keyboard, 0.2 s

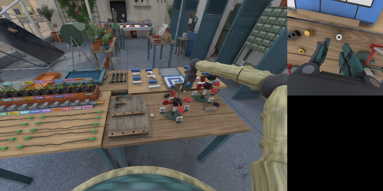R 401 593 777, -3 100 -1, 100 3 -1, 39. Base. Camera 676, 0 66 75, 100 0 0

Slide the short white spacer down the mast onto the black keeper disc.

> d4 f13 s1 q6 l1
